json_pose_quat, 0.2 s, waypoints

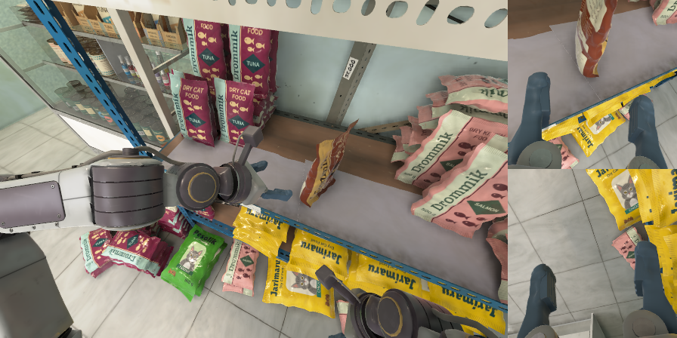R 291 -129 483, -1 11 -99, 100 -7 -1, 72. L 441 82 629, 68 -48 -55, -57 -82 0, 72. Base. Head 24 52. Camera 228 31 941, 56 25 -79, 41 -91 0
{"right": {"position": [0.291, -0.129, 0.483], "rotation": [0.044, -0.729, -0.682, -0.036], "gripper": 0.072}, "left": {"position": [0.441, 0.082, 0.629], "rotation": [0.141, 0.841, -0.265, 0.451], "gripper": 0.072}, "base": [0.000, 0.000, 0.000], "head": [0.418, 0.907]}

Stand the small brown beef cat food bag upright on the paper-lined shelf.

{"right": {"position": [0.292, -0.129, 0.484]}, "left": {"position": [0.439, 0.083, 0.629], "rotation": [0.141, 0.842, -0.266, 0.448]}, "head": [0.417, 0.908]}
